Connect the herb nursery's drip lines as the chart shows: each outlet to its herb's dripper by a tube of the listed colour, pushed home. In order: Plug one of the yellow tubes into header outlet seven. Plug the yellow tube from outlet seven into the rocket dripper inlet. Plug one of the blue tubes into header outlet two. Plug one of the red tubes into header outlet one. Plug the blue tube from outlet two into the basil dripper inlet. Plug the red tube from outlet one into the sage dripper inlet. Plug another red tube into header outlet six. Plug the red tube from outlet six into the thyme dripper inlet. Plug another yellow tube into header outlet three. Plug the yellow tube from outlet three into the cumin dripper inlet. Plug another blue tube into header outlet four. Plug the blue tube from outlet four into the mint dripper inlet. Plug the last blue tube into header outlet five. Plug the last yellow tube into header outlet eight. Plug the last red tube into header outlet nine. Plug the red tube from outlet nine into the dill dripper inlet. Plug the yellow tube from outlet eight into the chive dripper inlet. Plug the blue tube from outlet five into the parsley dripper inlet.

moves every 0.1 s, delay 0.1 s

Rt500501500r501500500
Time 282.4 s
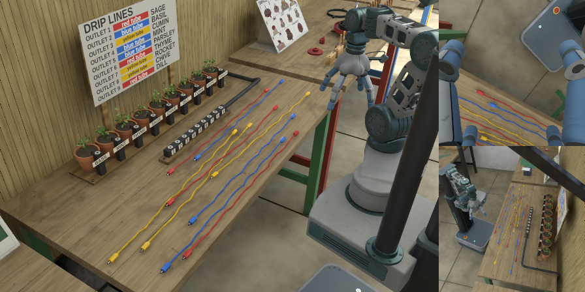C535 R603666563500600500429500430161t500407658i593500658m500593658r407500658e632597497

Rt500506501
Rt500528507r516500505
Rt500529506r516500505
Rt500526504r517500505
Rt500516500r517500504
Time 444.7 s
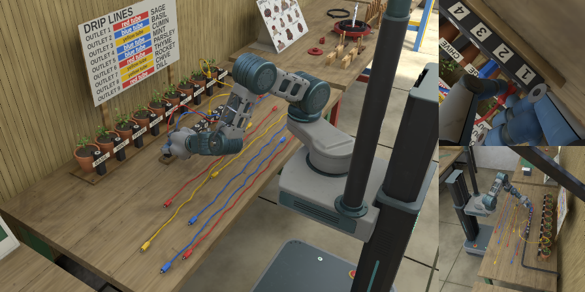C535 R452708556443547567427508432004t500479659i483500623m500502649r523500594e521622516

R500508500
R500510500
R500512500
R500510500
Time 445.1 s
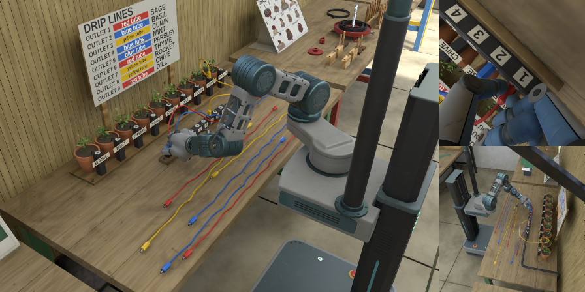C535 R452710556443547567427508433004t500479659i483500623m500502649r523500594e520623515

hold
R500502500
R500498500
R499497500
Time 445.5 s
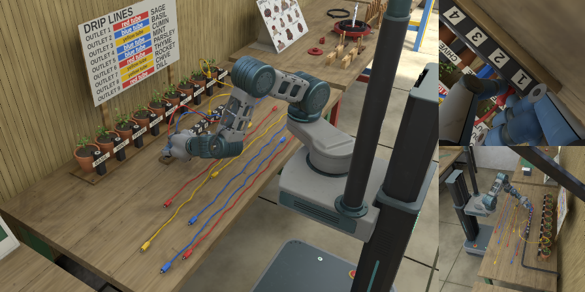C535 R452710556443547567427508432004t500479658i483500623m500502649r523500594e520623515

hold
hold
hold
Rt500493498m500500499
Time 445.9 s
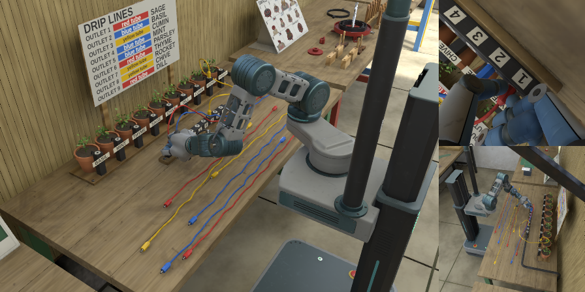C535 R452710556443548567427508432004t500480658i483500623m500502649r523500594e520623516

Rm500500499
Rt500493498m500500501
R501500500t500493498m500500501
Rt500487501
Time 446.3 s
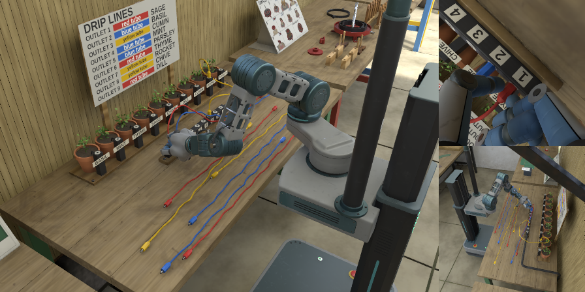C535 R452710556443548567427507432011t500473656i483500623m500502649r523500594e520622516

hold
hold
Rt500498501
Rt500499501
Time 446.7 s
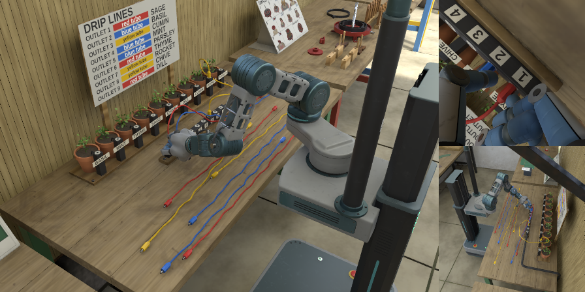C535 R452710556443548567427507432022t500461657i483500623m500502649r523500594e521622515

Rt500499502
Rt500498502
hold
Rt500496501
R502500498t500496500
R507498493t500495499
R512494487t500496498e513496494
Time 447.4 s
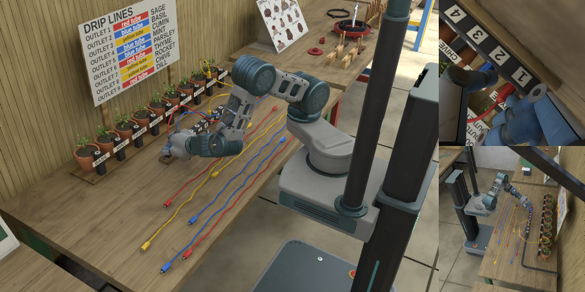C535 R452710555443548567427508433023t500460659i483500623m500502649r523500594e521622515

R517490480t500501498
R519484477t500505500
R520475475t500505500
R522467475
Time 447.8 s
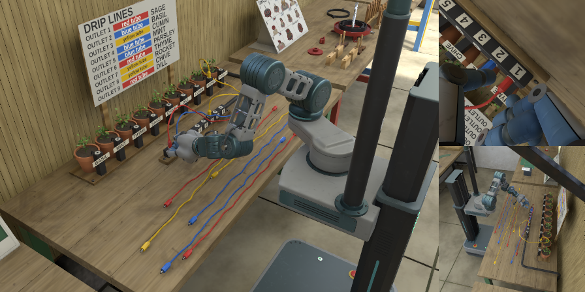C535 R459706548443548567427507432024t500459657i483500623m500502649r523500594e527619512

R525464476t500502500
R525467479
R524474483
R517483489e509486498
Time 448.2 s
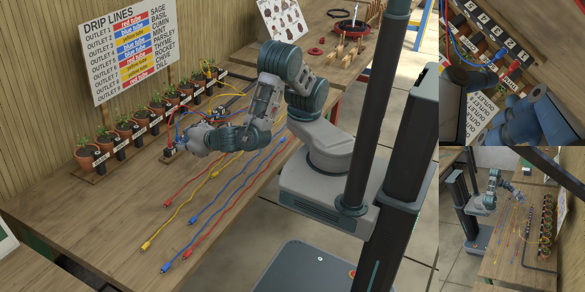C535 R469692538443548566427507432020t500463658i483500623m500502649r523500594e539609511

R508492495
hold
hold
R500500500
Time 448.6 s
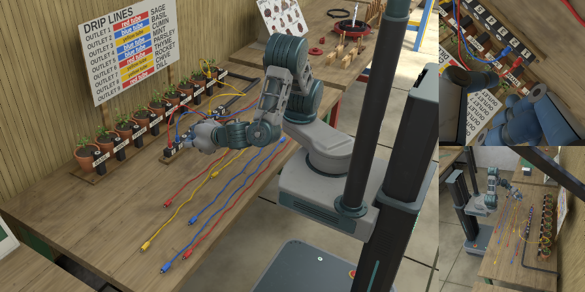C535 R473687535443548567427507432020t500463658i483500623m500502649r523500594e541605511

hold
hold
B501500500
B510500501
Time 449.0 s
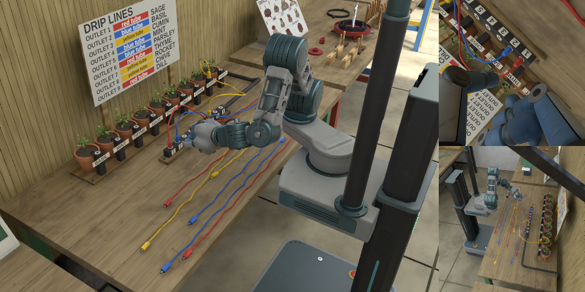C535 R473687535443548567427507432020t500463658i483500623m500502649r523500594e541605511

B524500503
B535500504
B536500504
B526500504
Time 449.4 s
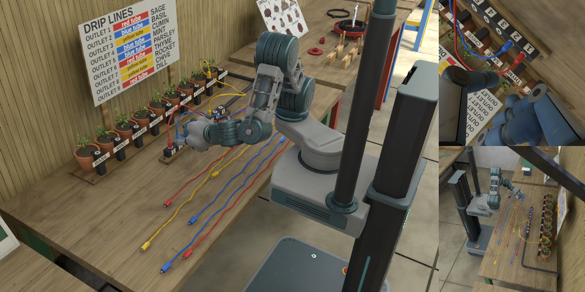C535 R465687539443548567427507432020t500463658i483500623m500502649r523500594e534605515

hold
hold
hold
hold
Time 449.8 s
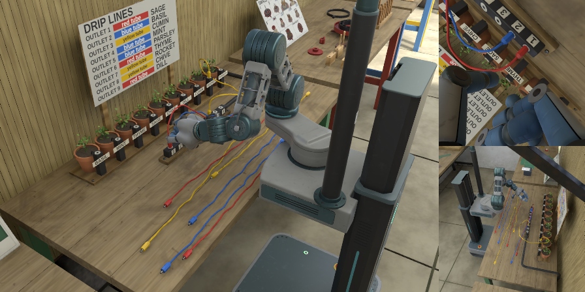C535 R460687542442548566428507431020t500463658i483500623m500502649r523500594e528605518

hold
hold
R495495512499499499500
R489489526
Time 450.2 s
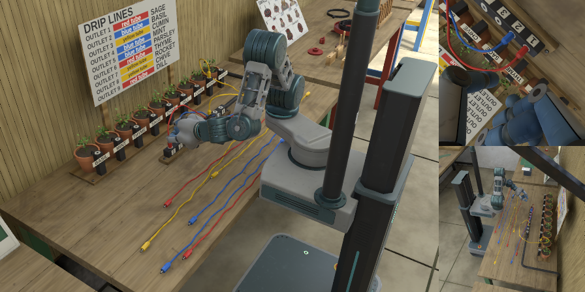C535 R460687542442548566428507431020t500463658i483500623m500502649r523500594e528605518

R485484540498499499500
R483482546497498498500
R484482551497497498500
R487484554497497498500
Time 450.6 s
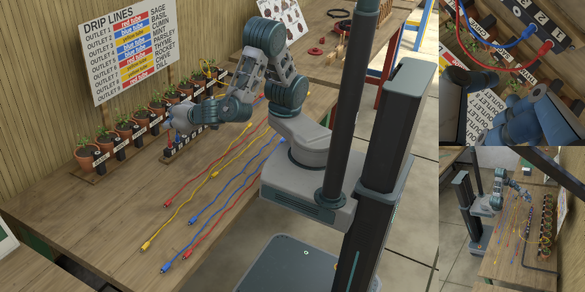C535 R454682556442551564429507430020t500463658i483500623m500502649r523500594e529599531

R491488556497498498500
R496491557497498498500
R501493557497497498500
R505495557497497498500
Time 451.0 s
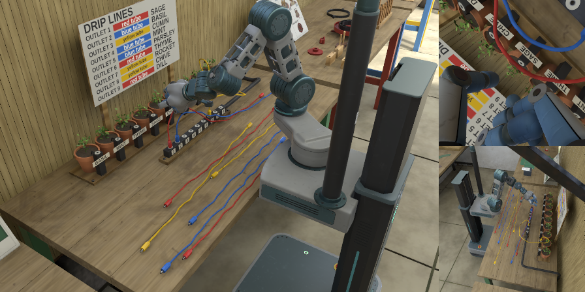C535 R449677579442556560431507428020t500463658i483500623m500502649r523500594e534594548

R509497557497497498500
R513498556497498498500
R518498555497498498500
R522499553497497498500
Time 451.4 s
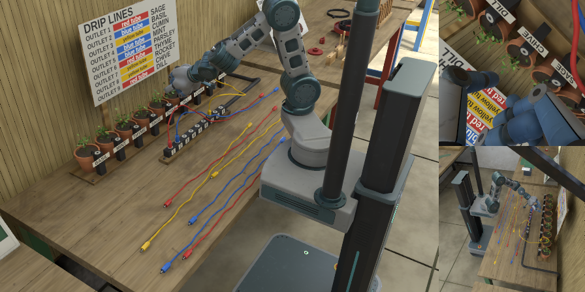C535 R453675603442560556434506425020t500463658i483500623m500502649r523500594e543592560

R526499552497497498500
R529499550497498498500
R532499547497498499500
R535500545498498499500
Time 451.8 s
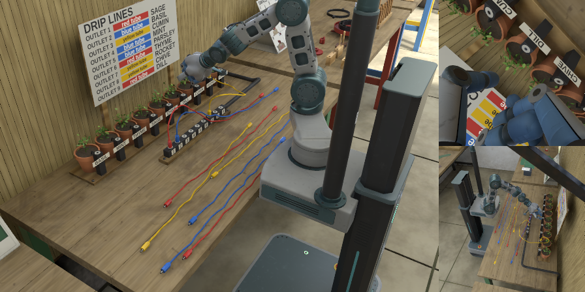C535 R463675625443564551437505423020t500463658i483500623m500502649r523500594e553592568

R538500544498498498500
R541500541497498498500
R543501538497498498500e526505515
R545502536498498498500
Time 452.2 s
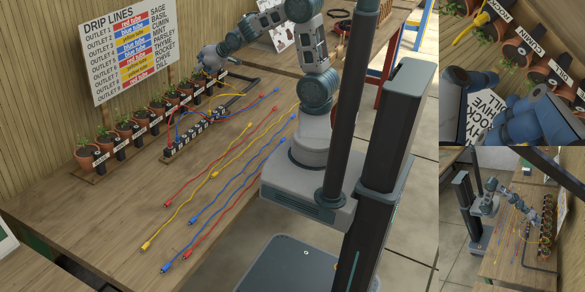C535 R478675643443567548439504421020t500463658i483500623m500502649r523500594e563592575

R547503533498498499500
R548503530498498499500
R550505527497498498500
R551507525
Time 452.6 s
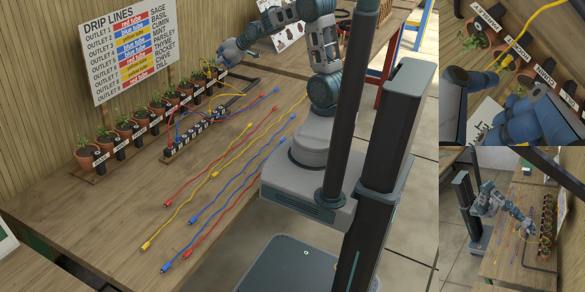C535 R498676657443570544441503419020t500463658i483500623m500502649r523500594e573594580

R551509523498499499500
R552512520498498498500
R553515516498498498500
R552518514498499499500
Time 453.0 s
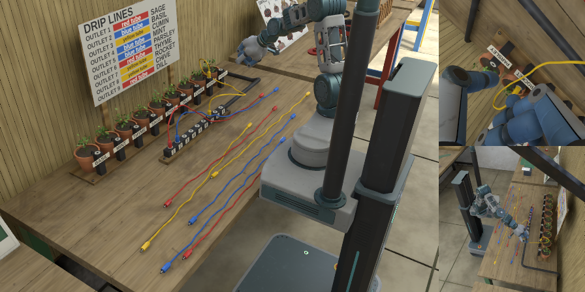C535 R520680667444573541443502418020t500463658i483500623m500502649r523500594e583596586

R552520511498499499500
R552522509498499499500
R552523508498499499500
R550524507498499498500
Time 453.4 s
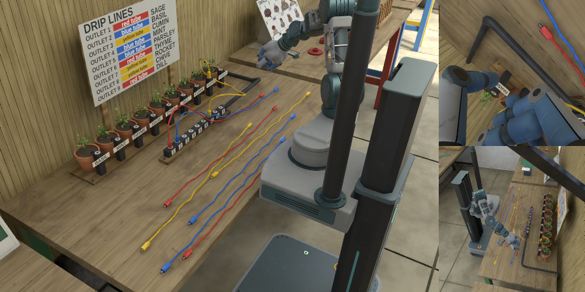C535 R542689672445575537445501417020t500463658i483500623m500502649r523500594e593600591

R542529506
R532533505499499499500
R518531503
R507526501
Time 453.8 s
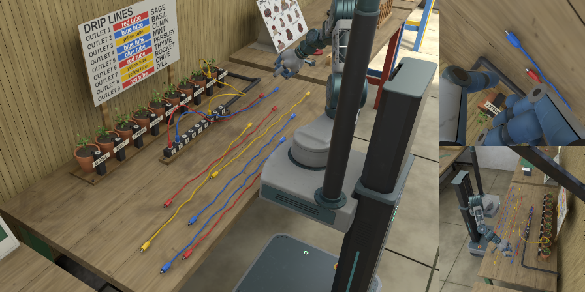C535 R560701674446576535446500416020t500463658i483500623m500502649r523500594e602607598

R500514500
R499505500
hold
hold
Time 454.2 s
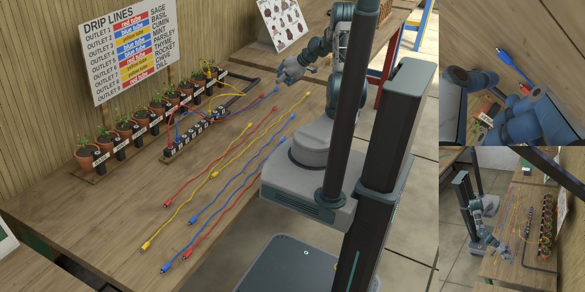C535 R561708675446577535446500416020t500463658i483500623m500502649r523500594e603611601

hold
Rt500496500m500491494
hold
hold
hold
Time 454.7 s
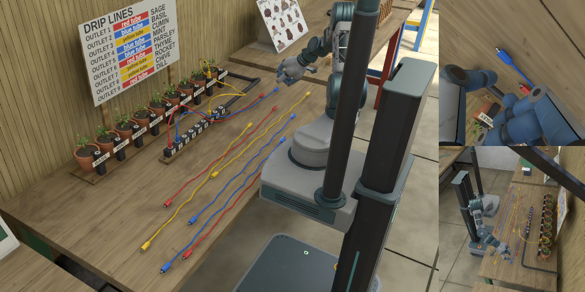C535 R561708675446577535446500416017t500460658i483500622m500495645r523500594e603611601

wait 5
R493506504
R486514508
R481521512
R481524512
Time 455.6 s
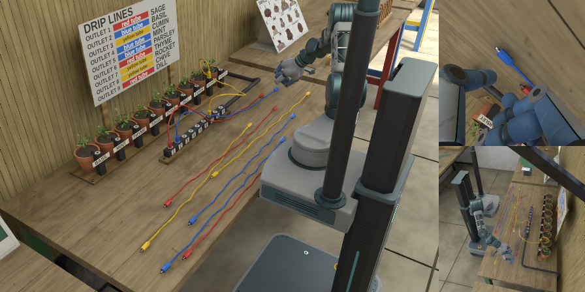C535 R558710676446577535446500416017t500459658i483500622m500495645r523500594e601613604

R488523507
R498520501
R509512495
R515504491
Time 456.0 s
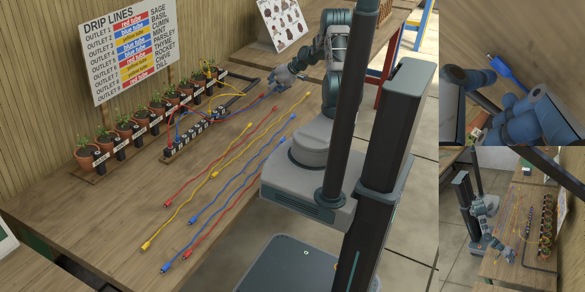C535 R553720679446577534446500416017t500459658i483500622m500495645r523500594e598619610

R516496489
R513491491e512495487
R506485495e506491488
R501481499
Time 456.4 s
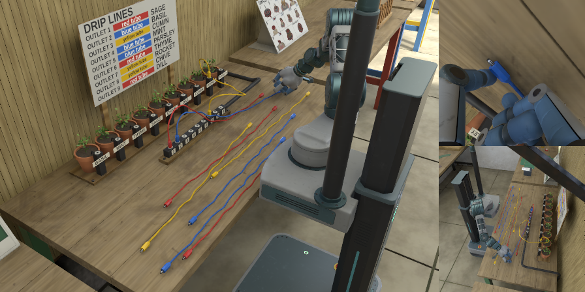C535 R559720676446577535446500416017t500459658i483500622m500495645r523500594e602618607

R498487501
hold
hold
hold
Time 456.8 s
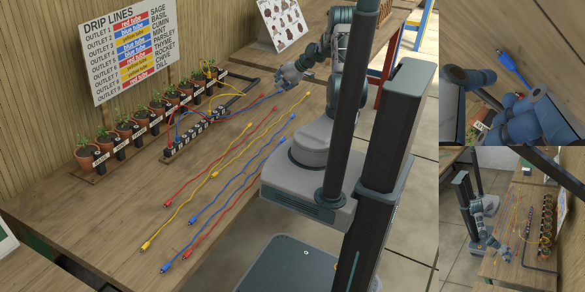C535 R560714676446577535446500416017t500459658i483500622m500495645r523500594e603615604

hold
hold
R499495508500506498500
R499490516500513496500
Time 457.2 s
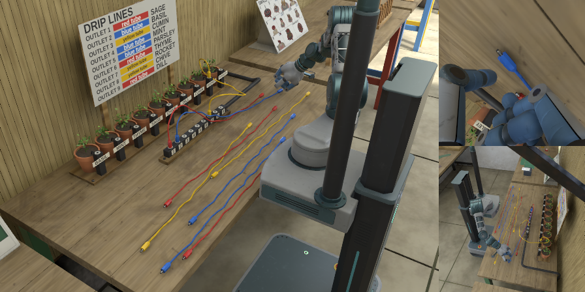C535 R560714676446577535446500416017t500459658i483500622m500495645r523500594e603615604

R497487523500519494500
R499487527500524493500
R500490527500526492500
R501494523500527491500
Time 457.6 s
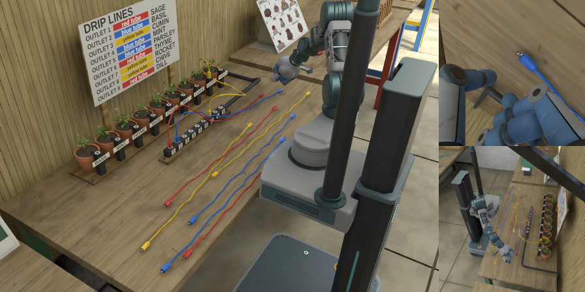C535 R560710685462580546427504432017t500459658i483500622m500495645r523500594e594610603

R502497518500527491500
R502498513500527491500
R503498509500527491500
R502497505501527491500
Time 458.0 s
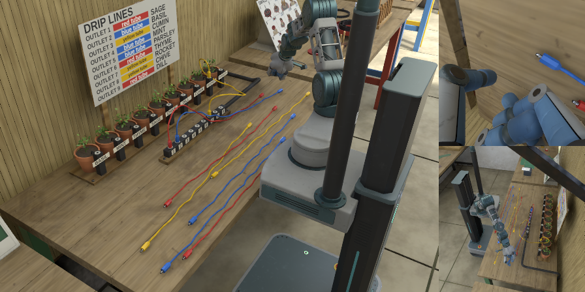C535 R561708693491583555408514464017t500459658i483500622m500495645r523500594e579607603

R501495500501527491500
R501494496500527491500
R500493492500527491500
R498493488500527491500
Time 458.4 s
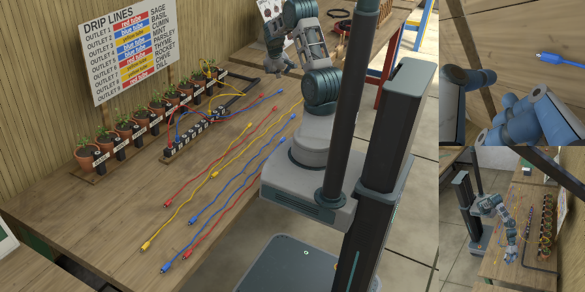C535 R563706694521582553403525500017t500459658i483500622m500495645r523500594e563609605

R495493482500527491500
R494495479500526491500
R494504479499523492500
R494515481499520493500
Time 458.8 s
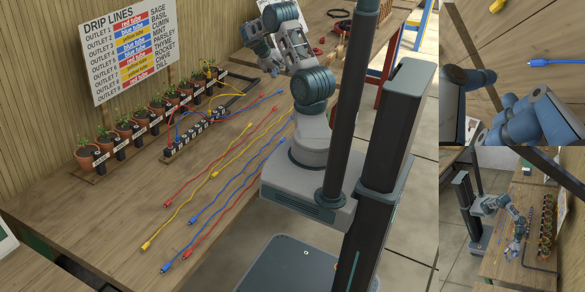C535 R562703687548578540413535535017t500459658i483500622m500495645r523500594e547613607

R497522488500512495500e480526510
R498522495
R502513499
R500505500
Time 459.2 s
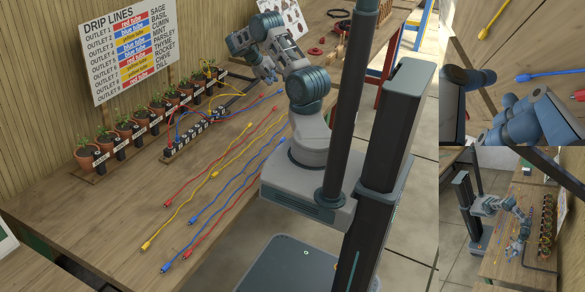C535 R561710681559575530424541550017t500459658i483500622m500495645r523500594e538622611

hold
hold
hold
R500509507500506500500
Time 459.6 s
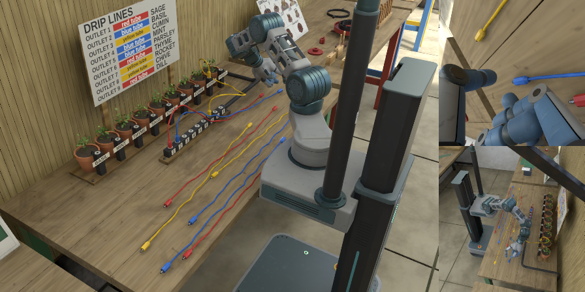C535 R561712681559575530424541550017t500459658i483500622m500495645r523500594e538623611

R500519513499512500500
R500525513499513500500
R501523509500510500500
R501519504501506500500
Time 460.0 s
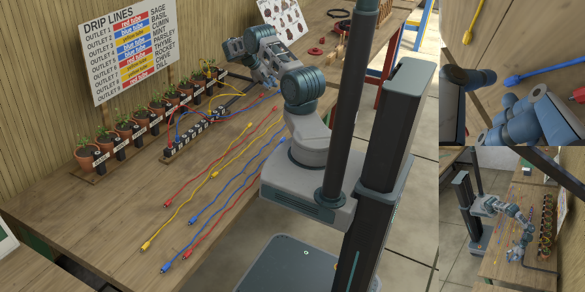C535 R561719685563575520432541561017t500459658i483500622m500495645r523500594e534635617

R500517502
R500510501
hold
Rm500497498
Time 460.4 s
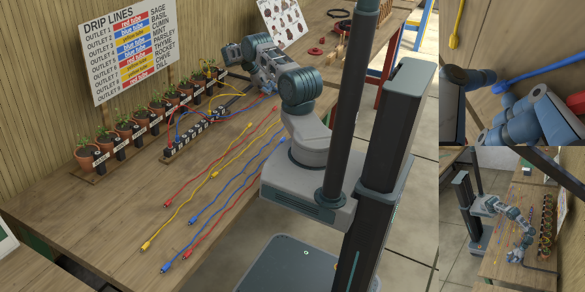C535 R561725686564575518434541563017t500459658i483500622m500494644r523500594e532644619

Rm500496497
Rm500495496
Rm500494495
Rm500493494
Rt500507503m500498499
Rm500496497
Rt500509502m500495496
Rt500513499m500494495
